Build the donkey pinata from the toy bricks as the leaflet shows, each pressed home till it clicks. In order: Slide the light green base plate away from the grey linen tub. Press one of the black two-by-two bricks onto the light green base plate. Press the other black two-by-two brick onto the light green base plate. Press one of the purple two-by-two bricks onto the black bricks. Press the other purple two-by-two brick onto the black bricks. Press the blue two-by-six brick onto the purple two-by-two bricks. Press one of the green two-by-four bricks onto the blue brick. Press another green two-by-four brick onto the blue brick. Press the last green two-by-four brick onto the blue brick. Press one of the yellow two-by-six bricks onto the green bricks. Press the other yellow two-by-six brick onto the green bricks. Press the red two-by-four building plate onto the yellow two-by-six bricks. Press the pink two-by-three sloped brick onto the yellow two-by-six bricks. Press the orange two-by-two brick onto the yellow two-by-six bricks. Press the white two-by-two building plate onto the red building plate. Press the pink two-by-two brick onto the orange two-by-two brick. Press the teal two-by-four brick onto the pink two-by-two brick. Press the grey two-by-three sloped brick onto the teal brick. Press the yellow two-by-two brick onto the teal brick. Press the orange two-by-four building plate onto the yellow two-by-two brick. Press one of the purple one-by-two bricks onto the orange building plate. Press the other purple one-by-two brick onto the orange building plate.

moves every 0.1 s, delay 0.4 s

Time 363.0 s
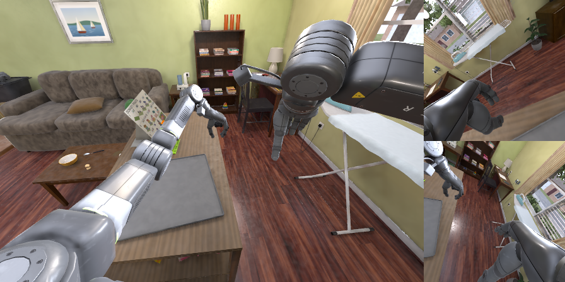C535 R541559332500600500543500591096t515488623i521606624m504606625r487607622l472604602e591523271 L503604407500600500403500476029t515475624i523431625m506431625r490460566l479461559e449581338

L444519499499479500500
R498501500 L444520499499479500500
L443520499500479500500
L443520499500479500500
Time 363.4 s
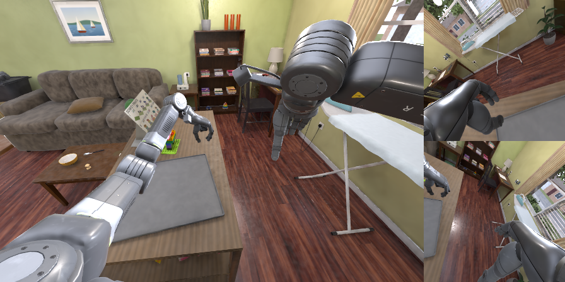C535 R541559332500600500543500591096t515488623i521606624m504606625r487607622l472604602e592523271 L485610407500600501410500457029t515475624i523431625m506431625r490460566l479461559e435592333

L443520499500479500500
L443520499500479500500
L443520499500479500500
L443520499500479500500
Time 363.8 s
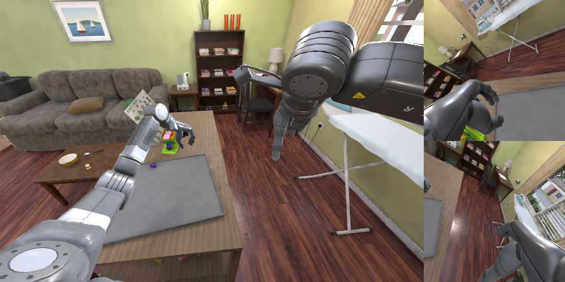C535 R541559332500600500542500591096t515488623i521606624m504606625r487607622l472604602e592524271 L464617406500600500425500433029t515475624i523431625m506431625r490460566l479461559e421600325

L443520500500479500500
L443520500500479501500
L443520500499479501500
L444520499499479500500
